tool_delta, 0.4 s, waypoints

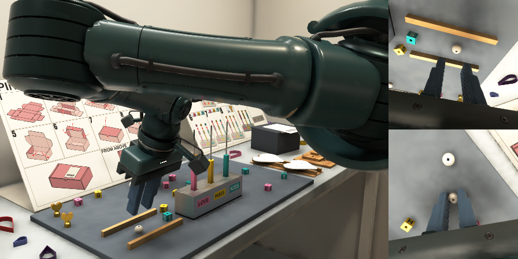R -92 342 966, -16 99 -5, -35 -1 94, 14. L -95 300 718, -26 94 23, -63 2 -77, 25. Base. Camera 370, 0 22 98, 100 -1 0

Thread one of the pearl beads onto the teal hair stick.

R492484437501500500497 L500500500 B500500500
